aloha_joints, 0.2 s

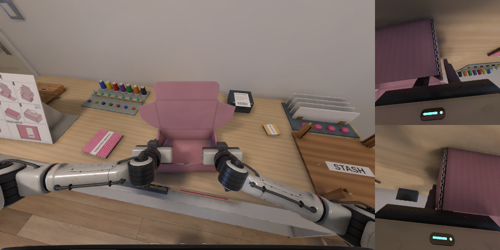R joints 25 33 -65 119 -14 -79 71, 494 -117 30, 81 0 -59, 0 100 0, 9. L joints 49 37 -89 120 -1 -83 88, 493 117 31, 77 0 -63, 1 100 1, 41. Torso joints 373. Base. Head 0 49. Camera 147 0 539, 66 0 -75, 0 -100 0
[0.854, 0.648, -1.546, 2.093, -0.018, -1.443, 1.541, 0.32, 0.442, 0.577, -1.139, 2.084, -0.238, -1.376, 1.247, 0.07, 0.373, 0.000, 0.000, 0.000, 0.001, 0.851]

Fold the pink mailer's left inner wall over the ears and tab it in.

[0.853, 0.651, -1.546, 2.089, -0.011, -1.448, 1.538, 0.00, 0.442, 0.579, -1.141, 2.081, -0.243, -1.376, 1.246, 0.00, 0.373, 0.000, 0.000, 0.000, -0.001, 0.850]
